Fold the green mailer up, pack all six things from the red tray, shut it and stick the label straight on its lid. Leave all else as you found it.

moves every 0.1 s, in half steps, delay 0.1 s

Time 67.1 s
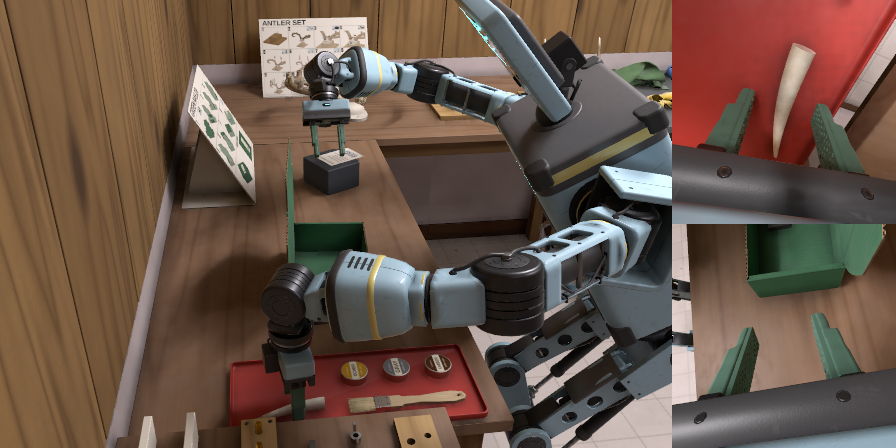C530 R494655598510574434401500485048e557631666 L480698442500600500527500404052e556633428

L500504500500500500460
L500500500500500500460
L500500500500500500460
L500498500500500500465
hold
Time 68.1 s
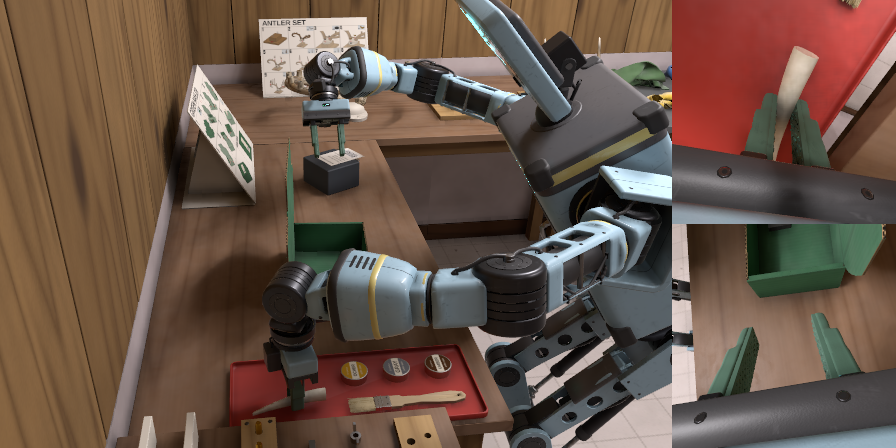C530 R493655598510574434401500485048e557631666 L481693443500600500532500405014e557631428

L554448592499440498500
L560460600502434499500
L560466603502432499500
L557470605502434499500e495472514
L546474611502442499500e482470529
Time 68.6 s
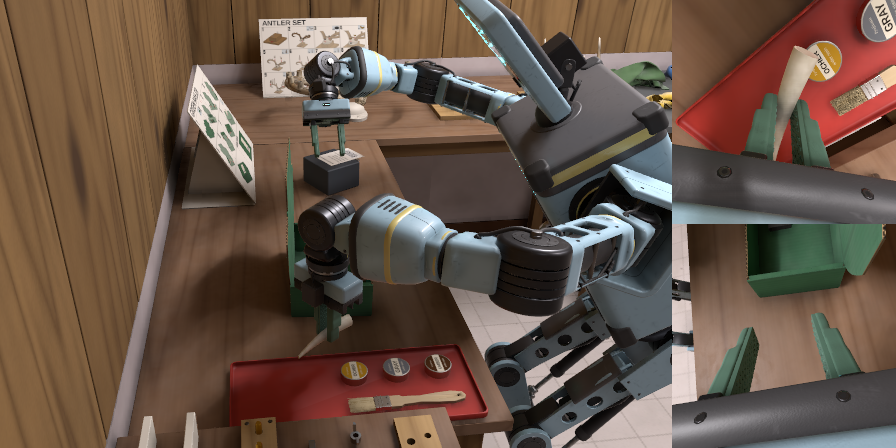C530 R494655598510574434401500485048e557631666 L496678467499600500577500436014e561621426

L532482616502450499500e469470546
L516492621502460499500e457474563
L502500622500470500500e451482575
L494504622500478500500e448488587
L493506623502480499500e451492592
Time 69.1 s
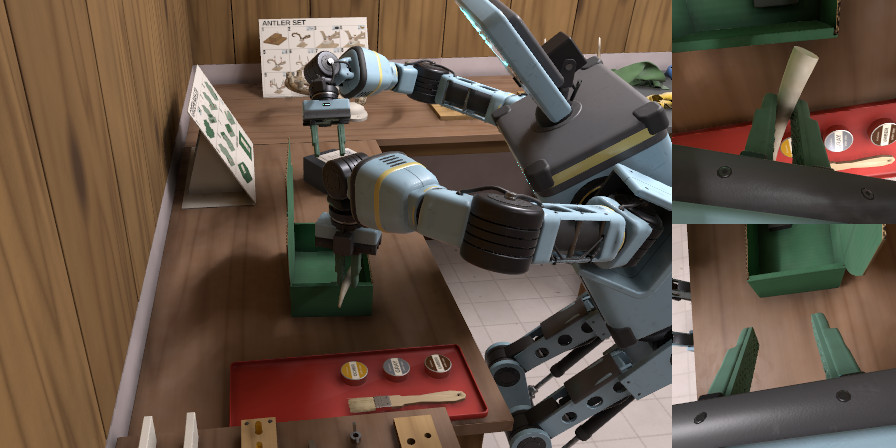C530 R494654598510574434401500485048e557631666 L503674496500600500596500472014e552613440

L490504623500480500500e456496598
L490504623501480502500e463496603
L492506622501482502500
L492504622501482502500
L492506609500482500500
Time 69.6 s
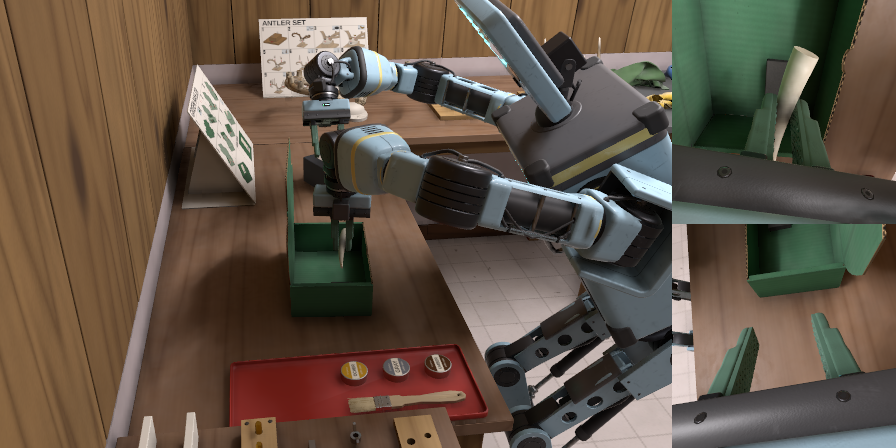C530 R494655598510574434401500485048e557631666 L501676530500600500600500492014e540612468

L492504586500486500500
L494502555501492502500
L498500524
hold
hold
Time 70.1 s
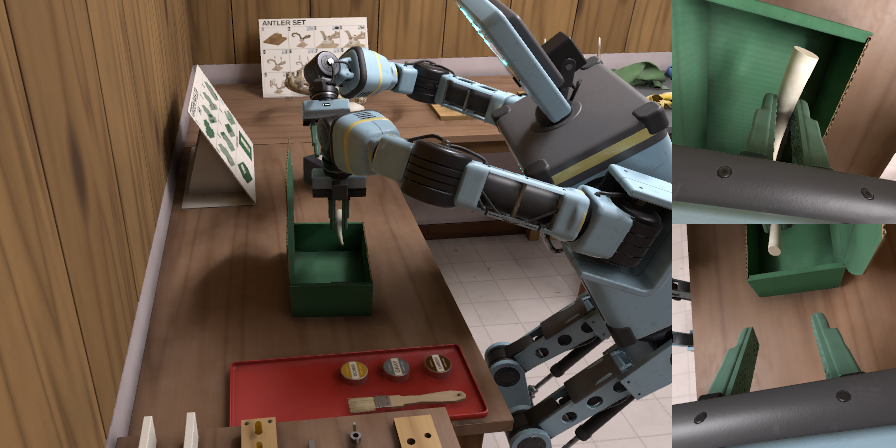C530 R494655598510574434401500485048e557631666 L499677553500600500600500504014e538615487

hold
L500536497
L500572497
L500588497e491536502
L500582497
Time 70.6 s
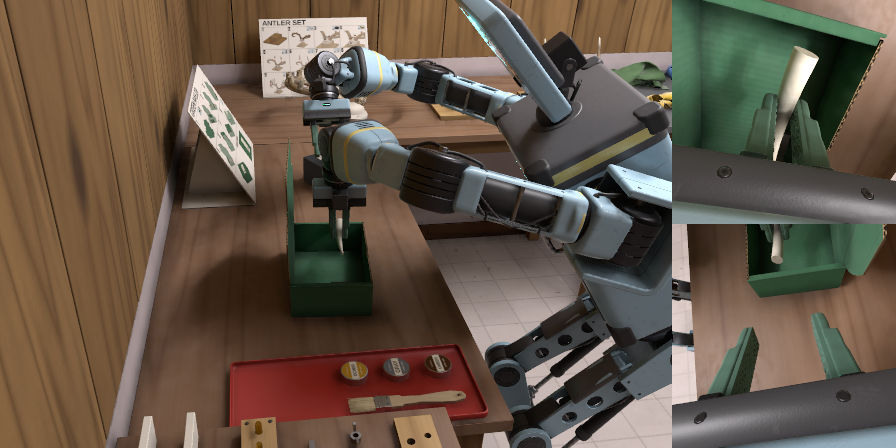C530 R494655598510574434401500485048e557631666 L499685553500600500600500504014e537619486

L503566498
L502546499
L500524500
L500506500500500500510
hold
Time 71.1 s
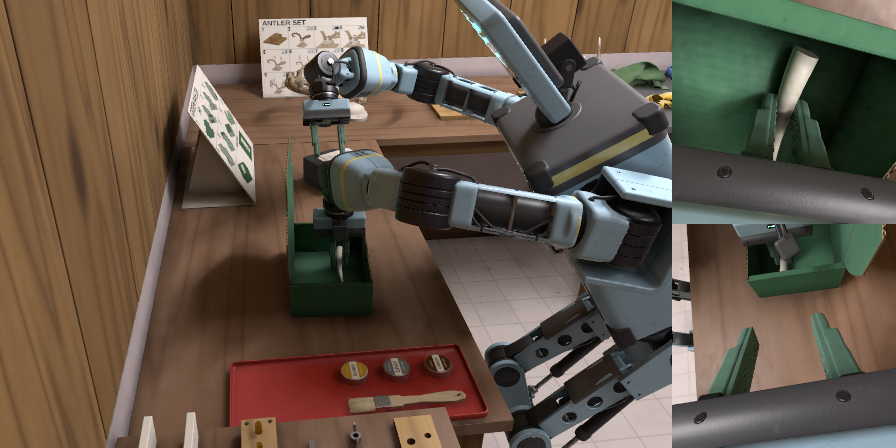C530 R494655598510574434401500485048e557631666 L499700552500600500600500504014e535626487

hold
hold
L500492500
L500448500
L499404496500500500504
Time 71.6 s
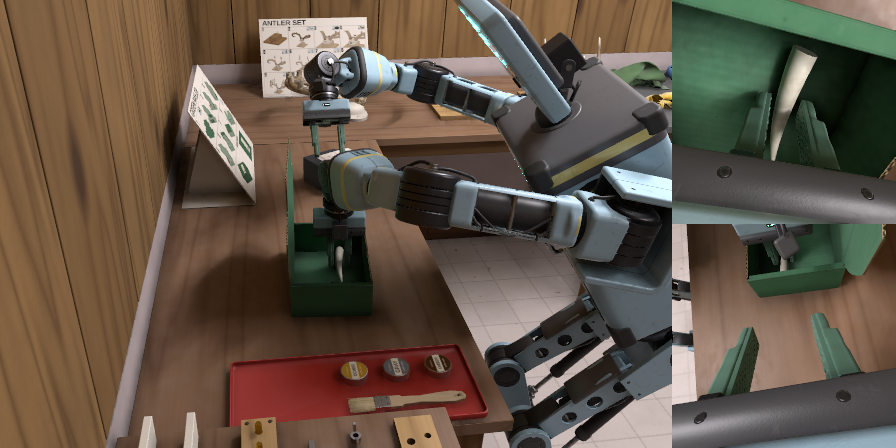C530 R494655598510574434401500485048e557631666 L499698552500600500600500504024e535626487

L502390479500508500500
L503404455498518501509
L504442419497532500500e516462428
L508480391496544501509
L508496378496548501500
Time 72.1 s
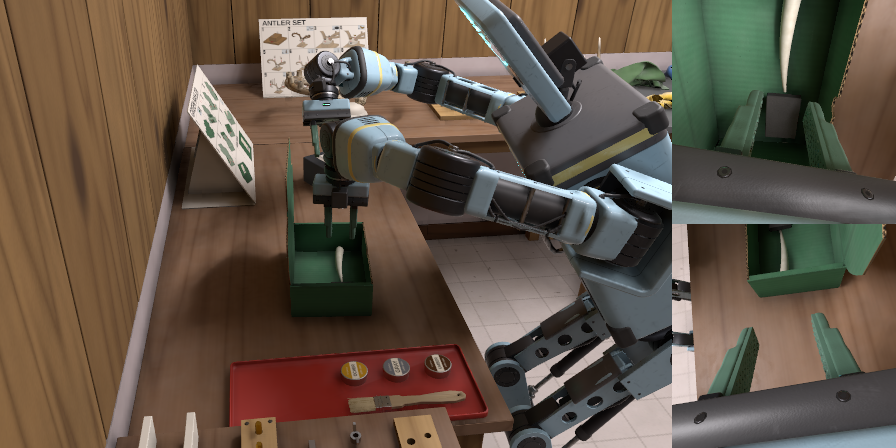C530 R494654598510574434401500485048e557631666 L500675539499600499599501486044e539613476

L508498378496550501508
L508498381496550501500
L508498381496548501509e542504403
L508498378496548501500e547504409
L508500378496550501506e553512410
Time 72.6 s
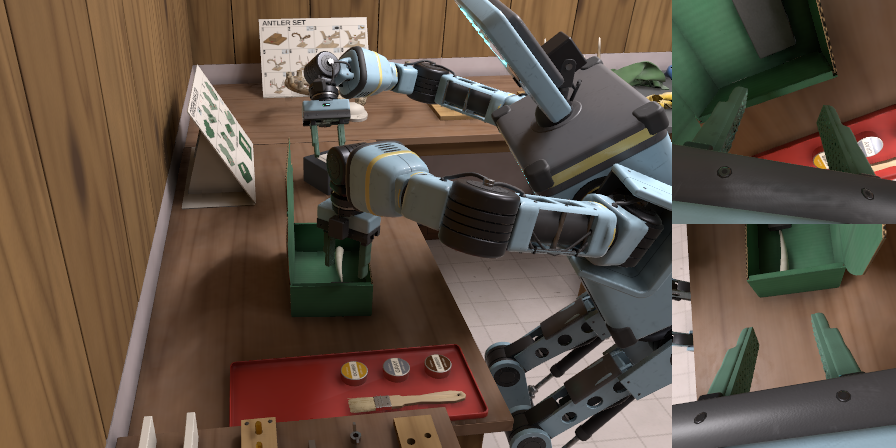C530 R494655598510574434401500485048e557631666 L502675505496600496582501442063e548613447

L508508381497558502500e558518414
L508520384495566504500
L508534391496576505500
L508546404498582507500
L507542422498572507500
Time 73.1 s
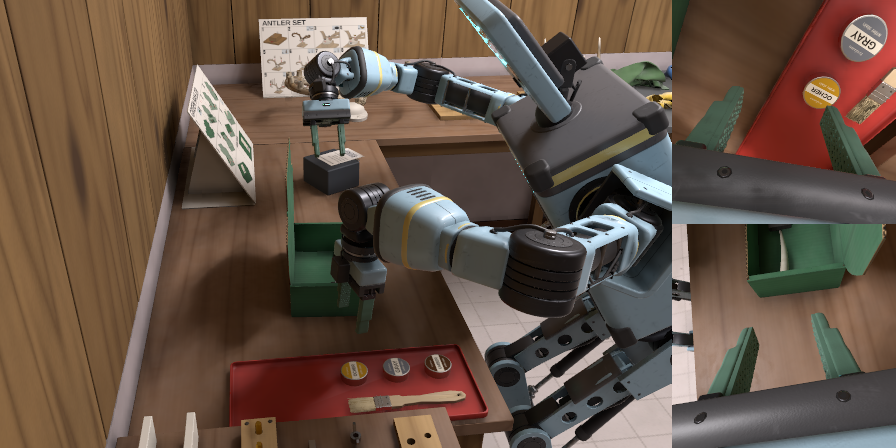C530 R494655598510574434401500485048e557631666 L505680474489599498532501405069e564620423

L505532444498554504500
L503516470497530502500
L500504490498510501500
L500500500500502500500
L500500500
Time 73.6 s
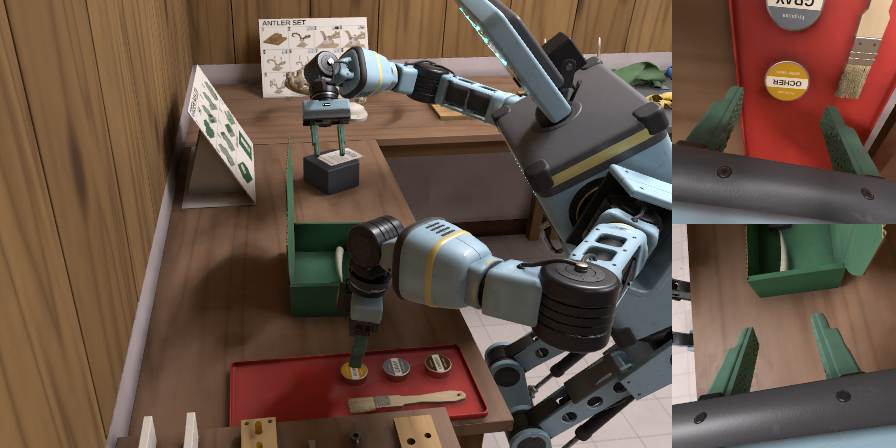C530 R494655598510574434401500485048e557631666 L505686463486599500498500400069e573627415

L500504500
L500530500e495500504
L500562500
L499562498
L499548498
L500526500
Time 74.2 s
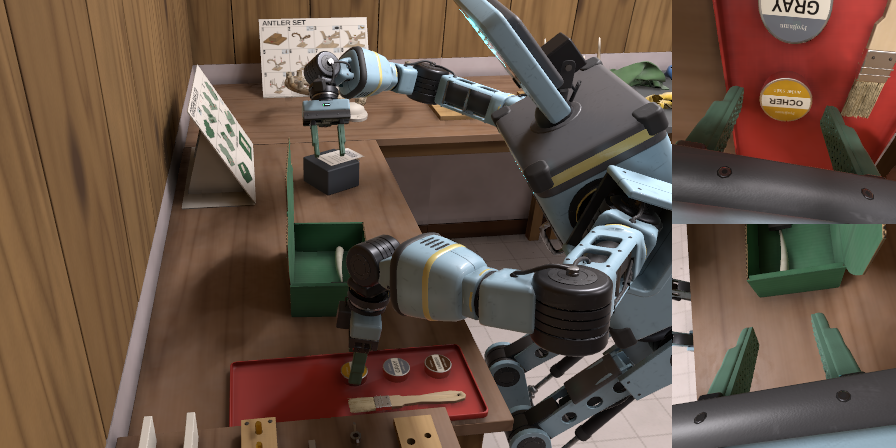C530 R494655598510574434401500485048e557631666 L505696463486599500498500400069e572629415

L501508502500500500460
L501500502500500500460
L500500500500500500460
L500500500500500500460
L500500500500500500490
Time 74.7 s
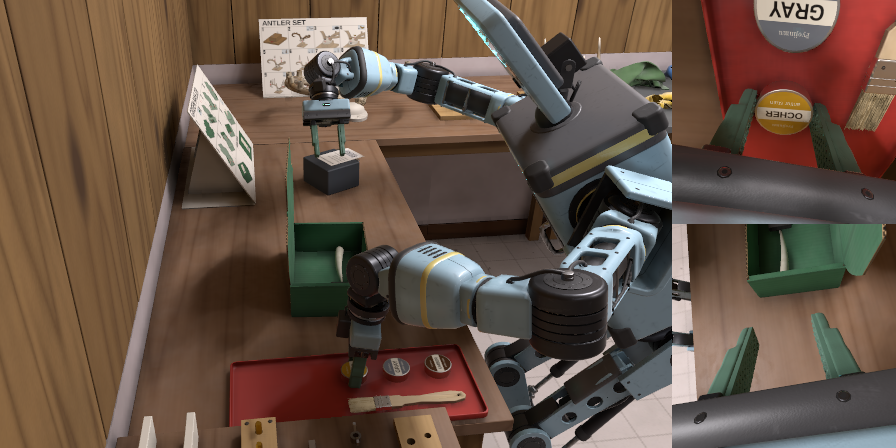C530 R494655598510574434401500485048e557631666 L505700463486599500498500400046e572630415

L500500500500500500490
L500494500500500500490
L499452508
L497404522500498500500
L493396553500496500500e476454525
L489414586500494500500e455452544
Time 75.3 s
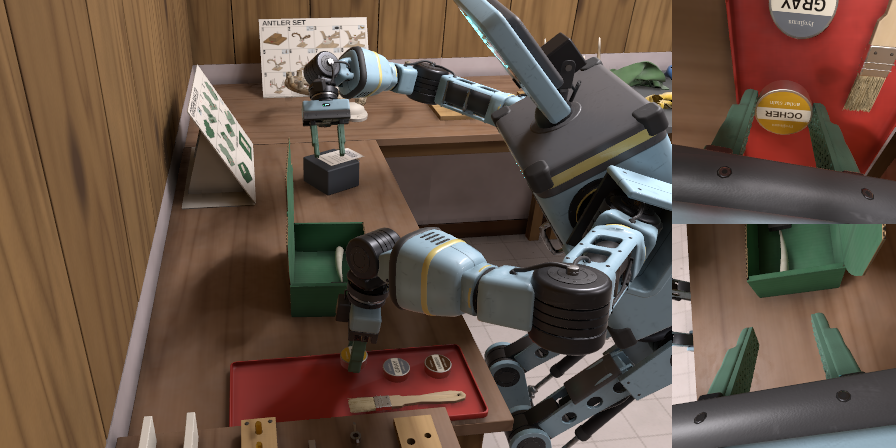C530 R494655598510574434401500485048e557631666 L505689465486599500499500400046e572627416

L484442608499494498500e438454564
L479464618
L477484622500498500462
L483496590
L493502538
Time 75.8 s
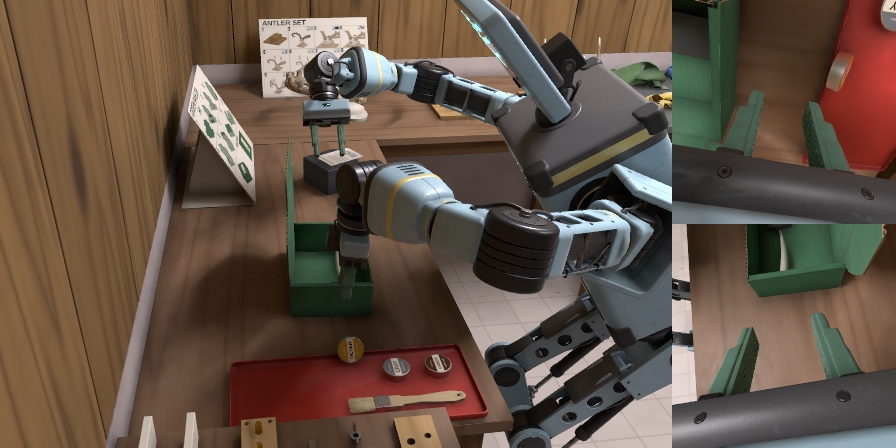C530 R494655598510574434401500485048e557631666 L501674494487599499503499400034e555617434

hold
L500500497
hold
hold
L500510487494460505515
